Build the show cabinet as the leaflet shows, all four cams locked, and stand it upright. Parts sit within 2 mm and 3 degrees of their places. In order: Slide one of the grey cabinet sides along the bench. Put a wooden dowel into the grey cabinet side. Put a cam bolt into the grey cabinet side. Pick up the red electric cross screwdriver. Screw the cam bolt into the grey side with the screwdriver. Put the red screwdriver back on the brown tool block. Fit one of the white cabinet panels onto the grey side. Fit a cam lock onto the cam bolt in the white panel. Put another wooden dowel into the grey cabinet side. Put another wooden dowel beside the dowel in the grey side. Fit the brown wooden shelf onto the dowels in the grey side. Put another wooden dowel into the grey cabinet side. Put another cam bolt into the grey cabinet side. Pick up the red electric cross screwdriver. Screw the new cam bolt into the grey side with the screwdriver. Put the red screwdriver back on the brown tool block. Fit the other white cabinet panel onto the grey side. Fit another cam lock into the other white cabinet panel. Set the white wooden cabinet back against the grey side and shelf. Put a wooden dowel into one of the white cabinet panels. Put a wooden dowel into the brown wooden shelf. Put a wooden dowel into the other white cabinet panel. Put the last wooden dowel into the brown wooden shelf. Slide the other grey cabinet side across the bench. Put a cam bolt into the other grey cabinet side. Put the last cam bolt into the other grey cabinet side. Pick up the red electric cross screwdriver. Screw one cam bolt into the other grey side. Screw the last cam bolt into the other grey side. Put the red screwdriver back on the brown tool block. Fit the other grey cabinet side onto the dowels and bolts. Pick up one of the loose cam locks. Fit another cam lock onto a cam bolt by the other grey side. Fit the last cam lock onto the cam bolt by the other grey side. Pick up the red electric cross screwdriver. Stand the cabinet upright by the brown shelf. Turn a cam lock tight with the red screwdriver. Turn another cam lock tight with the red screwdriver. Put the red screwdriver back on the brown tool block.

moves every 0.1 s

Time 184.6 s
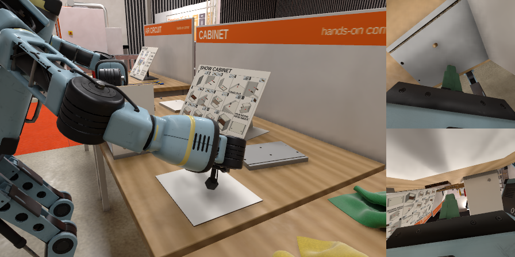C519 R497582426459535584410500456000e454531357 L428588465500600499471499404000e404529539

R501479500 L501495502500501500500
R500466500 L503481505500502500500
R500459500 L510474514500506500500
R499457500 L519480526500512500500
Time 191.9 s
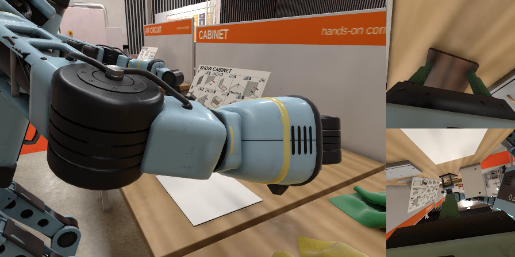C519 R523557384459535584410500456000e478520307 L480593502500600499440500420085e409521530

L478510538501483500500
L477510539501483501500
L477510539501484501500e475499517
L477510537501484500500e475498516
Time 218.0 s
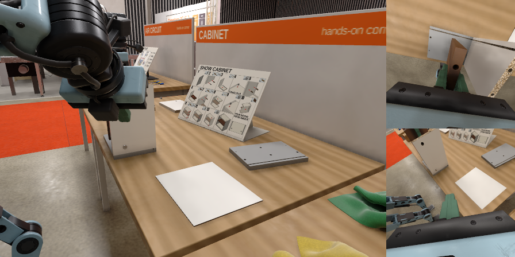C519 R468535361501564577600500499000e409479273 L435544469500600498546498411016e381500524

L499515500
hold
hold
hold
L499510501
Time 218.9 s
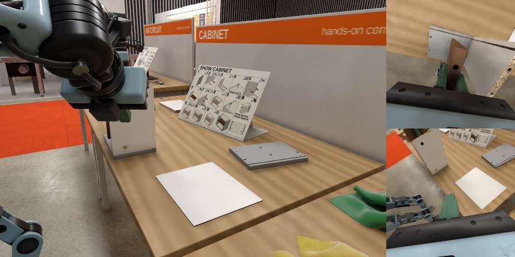C519 R468536361501564576600500499000e409479273 L435544469500600498546499411016e381500524

L500489500
L500494500
hold
hold
hold
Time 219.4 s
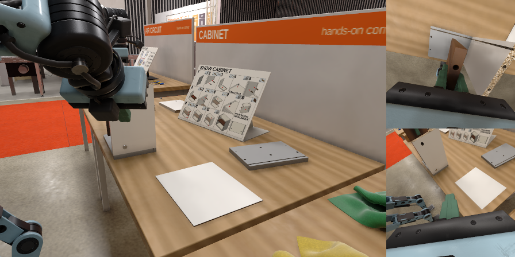C519 R468535361501564577600500499000e409479273 L435541469500600498546498411016e382498524

hold
hold
hold
L500499501
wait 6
L500504497502500500500
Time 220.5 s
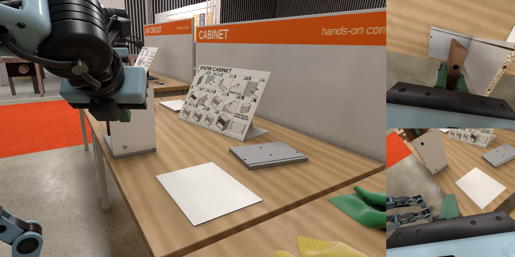C519 R468535361501564577600500499000e409479273 L435541469500600498546498411016e381498524

L501508495503500500500
L501507496503500500500
hold
hold
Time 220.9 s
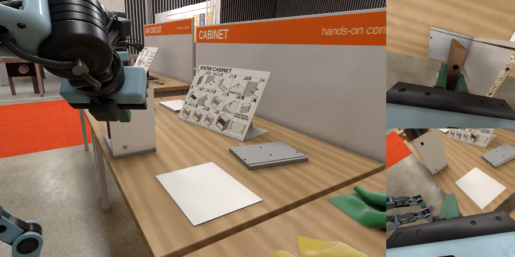C519 R468536361501564577600500499000e409479273 L436543468500600502546502411016e383499523

hold
L499503500499501500500
L499507500
L500511500e498503502
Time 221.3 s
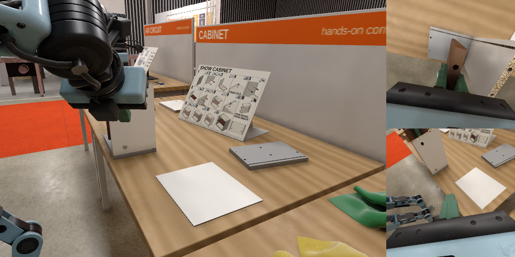C519 R468535361501564577600500499000e409479273 L435545468500600501545501411016e383500523

L500513500
L500514500
hold
hold
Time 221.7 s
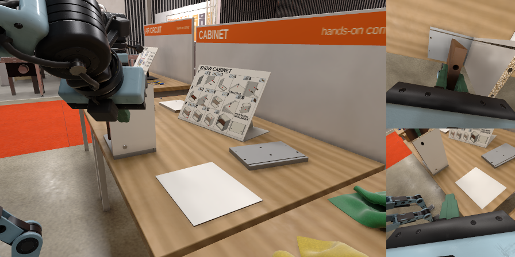C519 R467536361501564577600500499000e409479273 L435545468500600502545501411015e383499523

hold
L499510501
L499506501
L499499500
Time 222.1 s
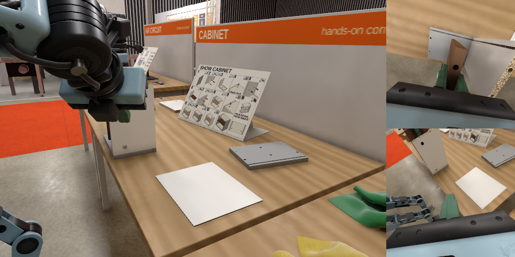C519 R468536361501564577600500499000e409479273 L435545468500600501545501411016e383499523

L499492500
L499488500
L500489500
hold
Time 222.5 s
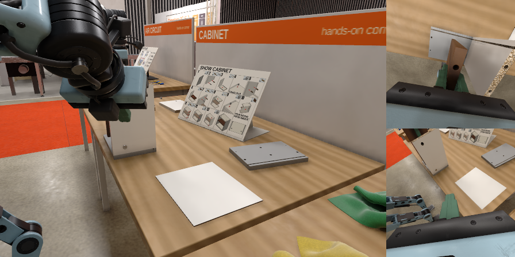C519 R468535361501564577600500499000e409479273 L435541468500600501545501411016e383498523

hold
L500499500
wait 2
L500504502500499499500
L500508503499499499500
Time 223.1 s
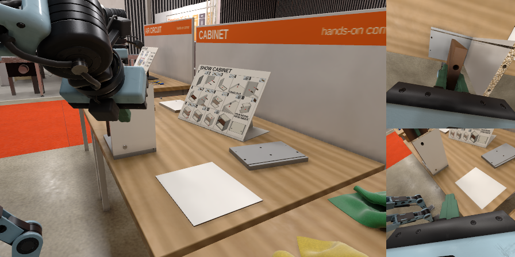C519 R468535361501564577600500499000e409479273 L435542468500600501546501411016e382498523

L500506503
hold
hold
hold
L499503500
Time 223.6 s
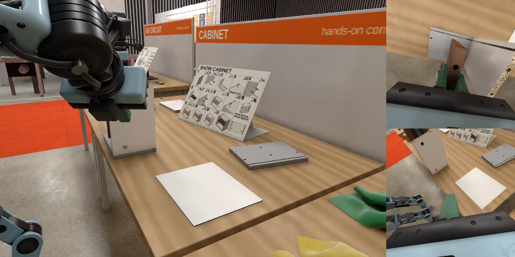C519 R468535361501564577600500499000e409479273 L435543469501600500546500411016e382499524

L499508500
L500512500
L500512500
L500511500
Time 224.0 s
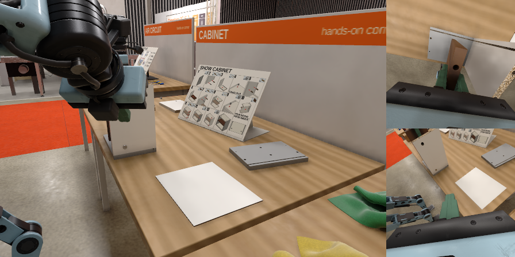C519 R468535361501564577600500499000e409479273 L435546469501600500546500411016e381501524

L500509500500500500500
hold
hold
L500505501
L500502501
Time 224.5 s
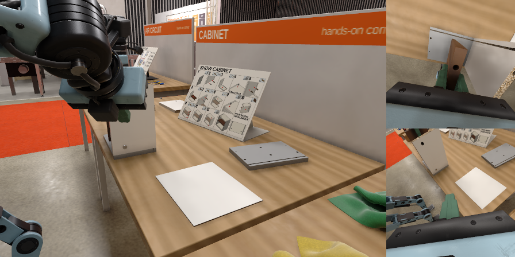C519 R468536361501564577600500499000e409479273 L435546469501600500546500411016e381501524

L500501500
hold
hold
L500502500500500500524
hold
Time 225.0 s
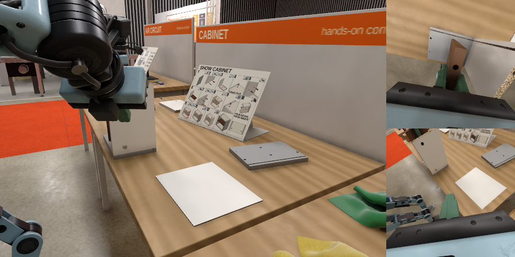C519 R468535361501564577600500499000e409479273 L435546469501600500546500411017e381501524

hold
hold
L500495500
L500487500
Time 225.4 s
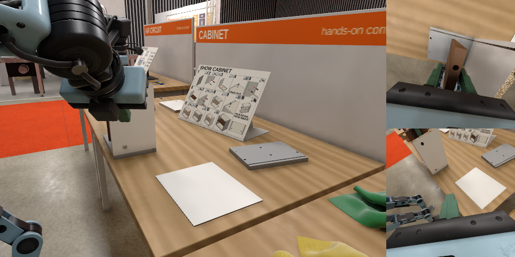C519 R468535361501564577600500499000e409479273 L435547469501600500546500411040e381501524

L500475500e501483499
L500463500e501475499
L500461500e500468499
L499471500e499473499
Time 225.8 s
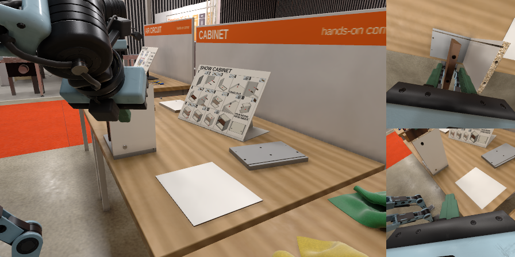C519 R468536361501564576600500499000e409479273 L435533469501600500546500411040e382491524

L500482500
L500493500
L500499500
hold
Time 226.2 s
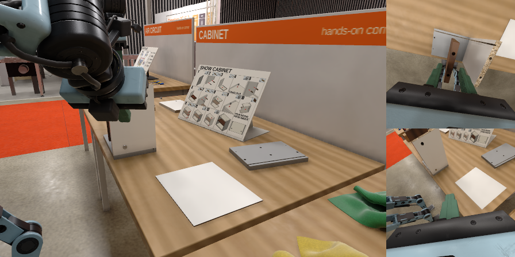C519 R468536361501564577600500499000e409479273 L435528469501600500546500411040e382487523

hold
L497495497501500499500
L492489493501500498500
L484482486502500496500
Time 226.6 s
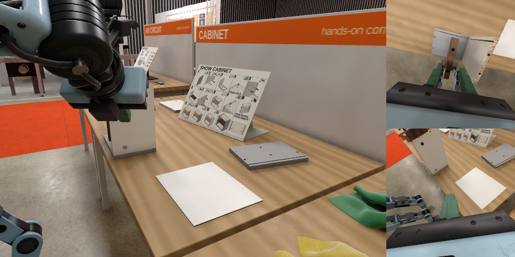C519 R468536361501564577600500499000e409479273 L433525467503600502546500411040e382486523

L476479480503501494500e495475499
L471485475504501492500e494470498
L471496475504500493500e498478496
L477504481502500495500
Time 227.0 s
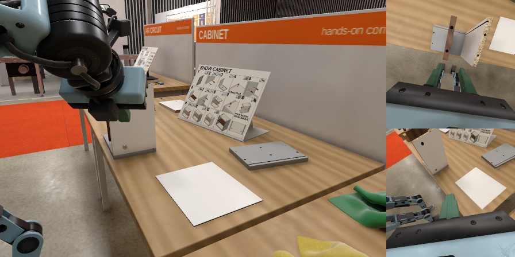C519 R468536361501564577600500499000e409479273 L421520457514599507545500411040e380476522

L486506488501500497500
L494503494
hold
L500501500500500500500
L500500500
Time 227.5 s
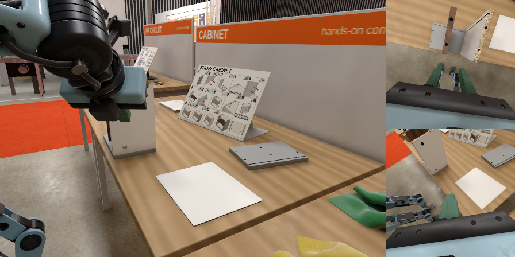C519 R468535361501564577600500499000e409479273 L419521454516598508545500411040e381475521

B501501500
B509504500
B521509500
B531514500
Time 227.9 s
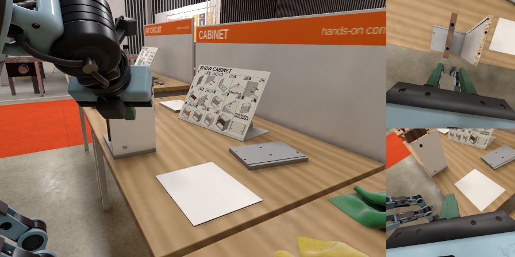C519 R471535365501564577600500499000e411479276 L422521458516598508545500411040e383475525

B532514500
B522510500
hold
hold
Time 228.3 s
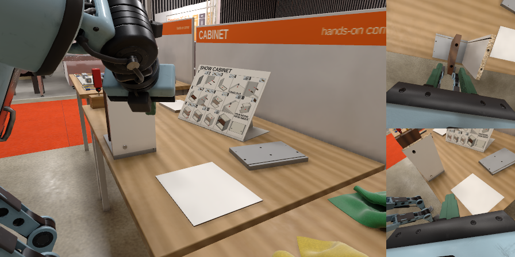C519 R477536373500565576600500499000e418479285 L428521467516598508545500411040e390475533

hold
hold
hold
hold
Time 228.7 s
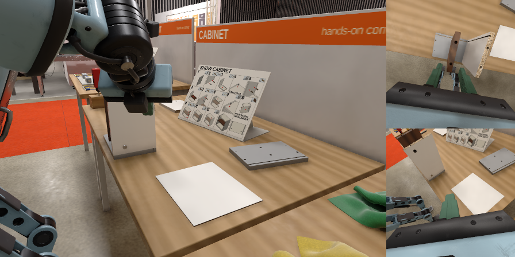C519 R477536372501564576600500499000e417479284 L427521466516598508545500411040e389475533

hold
hold
hold
hold
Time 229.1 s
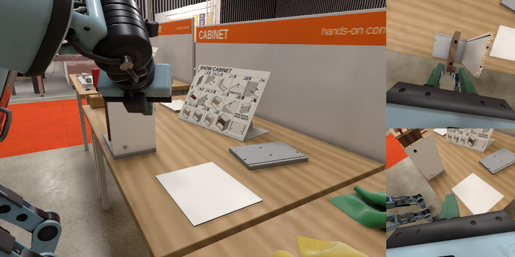C519 R476535372501564577600500499000e417479284 L427521466516598508545500411040e389475533

R498496506499497499540 L500507500
R495491513498493497500 L500514500
R491483524497487495500 L501517501
R488476533496482494500 L501515501
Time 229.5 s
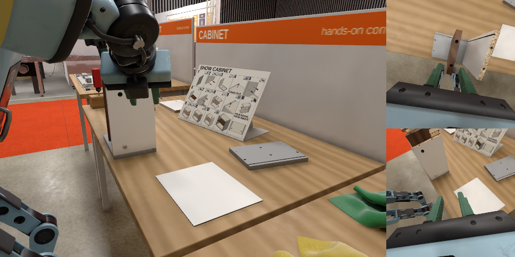C519 R473530380493567574599495513040e421481285 L427527466516598508545500411040e390478533

R486472539495479493500 L501509501
R486471541495478492500
R486472540495478492500
R487474540495478492500e562543543
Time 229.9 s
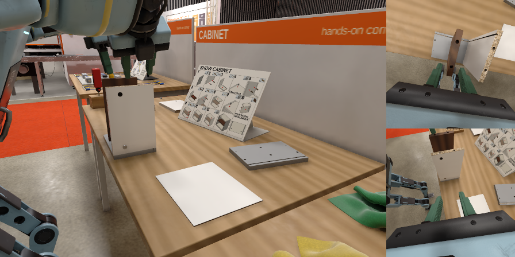C519 R467518397479574564588486545040e441496294 L428528466516598508545500411040e390479533

R486477543495477491500e562531555
R485479545495475491500e560518567
R484485547494474491500e553509573
R484491548494473491500e544501576 L500501500
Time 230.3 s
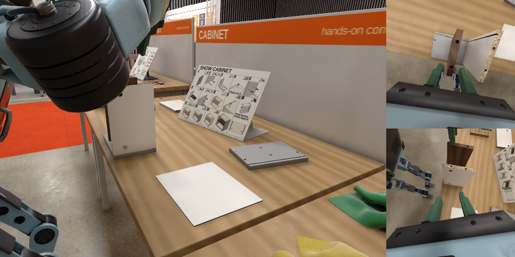C519 R460510416469582547563481575040e466505321 L428528466516598508545500411040e390479533

R484494549494473490500
R485498549494473490500
R485502549494473490500
R485507549494473490500e508479565
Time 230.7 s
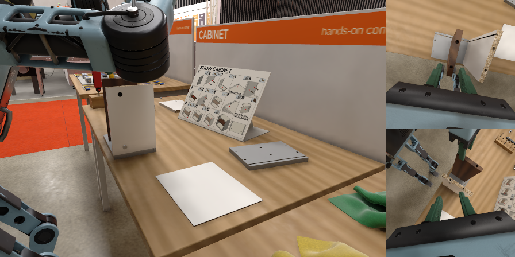C519 R454510437466591525525483595040e477502355 L428528466516598508545500411040e390479533

R486513547494474491500e502470556
R487517546495475491500e497475555
R488523545495475491500e493481555
R489524545495475491500e488485555
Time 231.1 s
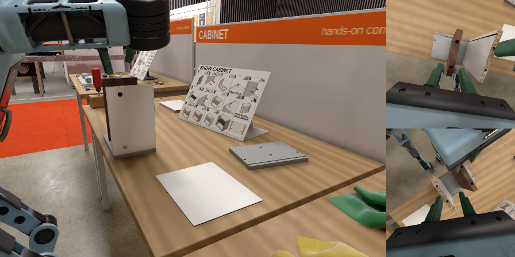C519 R448518457473596505485491598040e475491380 L428528466516598508545500411040e390479533

R490524543495477492500e484487553
R490523540496479492500e481486549
R493518530498484494500e484492536
R496511520499489496500e488496524
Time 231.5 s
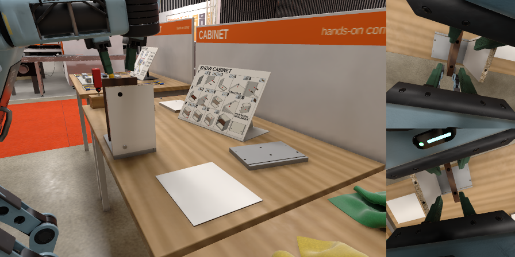C519 R444526472484598493458500591040e468486400 L428528466516598508545500411040e390479533

R499506509e495500510
R500503503
R500501500500500500500
hold
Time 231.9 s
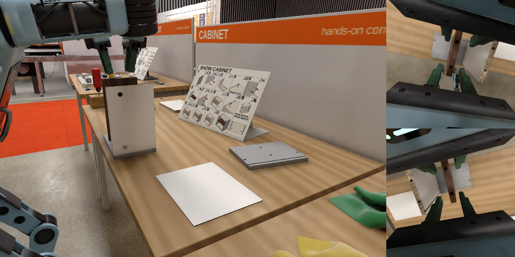C519 R444527473485599492455501589040e466486403 L428528466516598508545500411040e390479533

R500502500 L499502500
R500513500 L500514500
R500528500 L501528500
R501540500 L500539500
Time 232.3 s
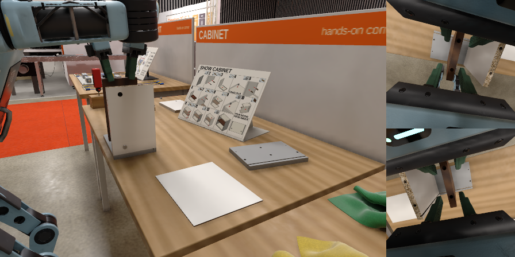C519 R444535473485599492455501589040e467490403 L428536466516598508545500411040e391483534

R501544500 L500544500
R500542500e502520497 L500542500e502522501
R500536500 L500536500e501518501
R500527500 L500527500e501514500
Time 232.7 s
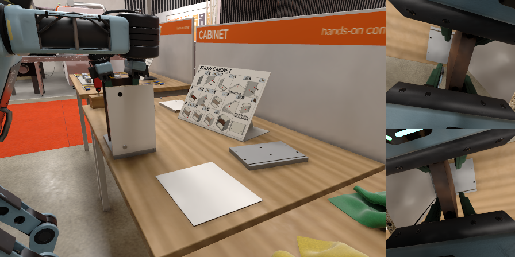C519 R444552473485599492455501589040e467499402 L428553466516598508545500411040e392492534

R500521501 L500520500
R500516500 L500520501
R501518500 L500521501
R500519500 L501522502
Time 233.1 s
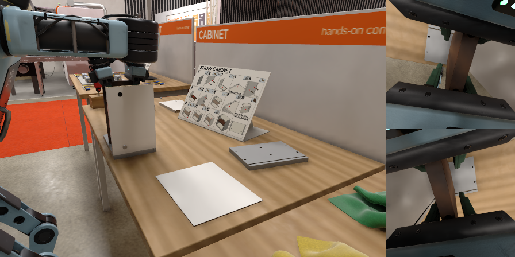C519 R444556474486599493455500589040e467501402 L427556466516598507545499411040e392495534

R500519500499500501500 L501522502
L501521502
R500517499
L501520503502499500500
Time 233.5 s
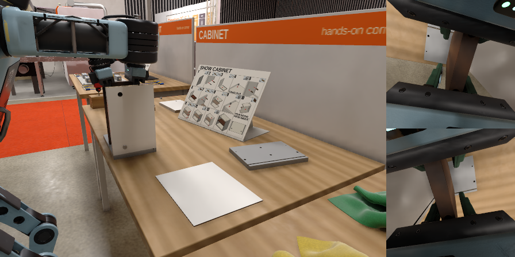C519 R444556474486599495455499589040e467502402 L427556465515599506545498411040e391496535

hold
R499516498 L501519503
R499509498 L502512503
R499498498 L501501503
